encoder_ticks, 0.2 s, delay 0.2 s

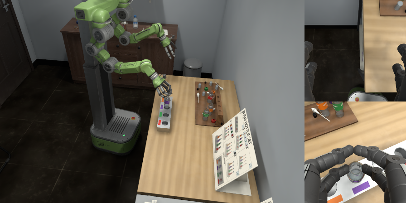R joints 10 -35 74 73 18 -75 114, 592 -301 165, 72 -18 -67, -23 -97 1, 0, tips 18 -9 143, 18 5 142, -18 17 146, -18 -16 146. L joints 0 -50 84 88 28 -105 131, 498 218 204, 58 9 -81, 15 -99 0, 126, tips 18 74 147, 18 -74 147, -18 -74 147, -18 74 147. Torso joints 765. Base. Camera 861 -1643 1254, -21 73 -65, 96 29 2
2164,1649,2888,2875,2251,1198,3348,0,18,-9,143,18,5,142,-18,17,146,-18,-16,146,2043,1475,3009,3053,2363,851,3536,126,18,74,147,18,-74,147,-18,-74,147,-18,74,147,765,0,0,2048

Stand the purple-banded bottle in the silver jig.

2159,1648,2849,2870,2222,1261,3334,0,18,-8,142,18,3,141,-18,2,141,-18,-2,140,2043,1476,3009,3052,2363,851,3536,126,18,74,147,18,-74,147,-18,-74,147,-18,74,147,765,0,0,2048
